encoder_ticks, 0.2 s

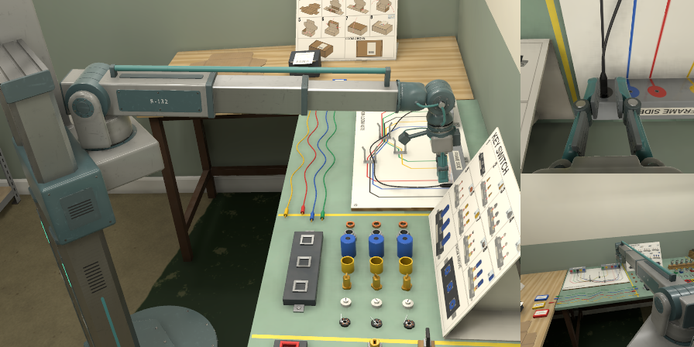R joints 36 85 215 203 0 -81 2, 769 -526 81, 6 -4 -100, 62 78 0, 19. Torso joints 698. Base. Camera -263 -1523 1005, 38 76 -53, 85 -51 -12
2459,3013,215,203,2046,1130,2074,19,698,0,0,2048

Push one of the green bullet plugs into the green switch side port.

2431,3024,197,185,2049,1114,2004,19,698,0,0,2048
